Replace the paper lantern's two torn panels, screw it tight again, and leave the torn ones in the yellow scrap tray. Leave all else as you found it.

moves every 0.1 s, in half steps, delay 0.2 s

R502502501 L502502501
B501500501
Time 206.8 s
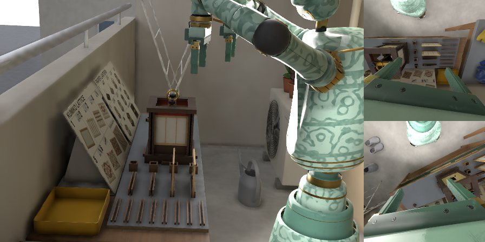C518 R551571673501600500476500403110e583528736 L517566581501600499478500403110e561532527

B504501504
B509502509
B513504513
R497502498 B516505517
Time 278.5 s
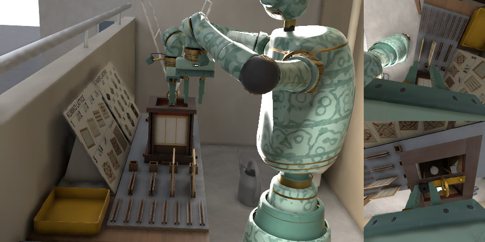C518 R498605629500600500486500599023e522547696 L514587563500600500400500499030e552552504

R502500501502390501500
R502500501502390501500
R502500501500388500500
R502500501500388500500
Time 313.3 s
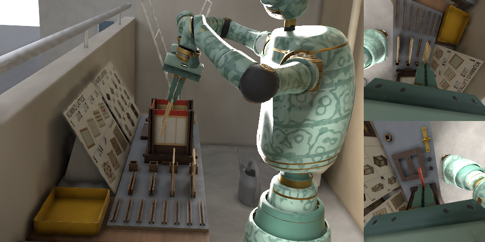C518 R508596694500600499600500500004e552550750 L497587558471596501404471499004e553558502

L428550439499500521500
L420558451499500521500
L417560456500500522500
L415560459500500522500
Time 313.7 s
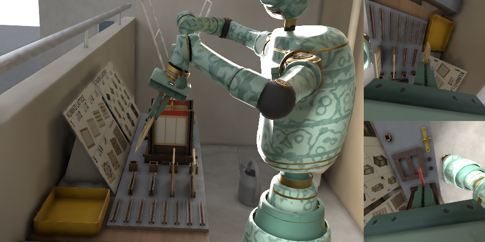C518 R508596694500600499600500500004e552550750 L484596542458591500409458500004e562565498

L416560460499500521500
L416562460499498521500
L415562462500500522500
L419560464500500519500
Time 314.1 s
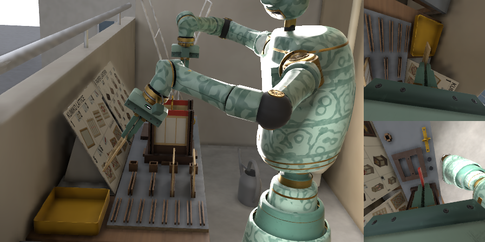C518 R508596694500600500600500500004e552549750 L466609533446584500416446500004e560572499

L424558467499500516500
L436554478499500513500
L450548489
L468536498
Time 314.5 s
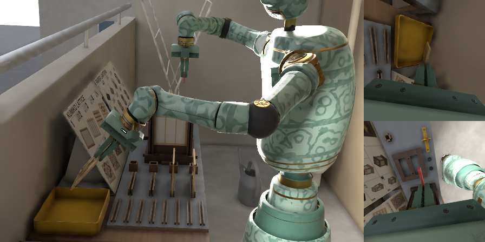C518 R508596694500600500600500500004e552549750 L449622525436577500423436500004e554580504

L483522501
L493512503
hold
hold
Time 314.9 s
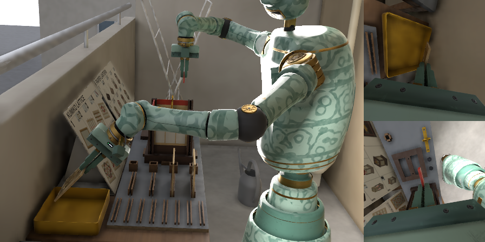C518 R508596694500600500600500500004e552549750 L441629523434575500425434500004e549584509

hold
hold
L498508499
L495516497502498501500
L489528495
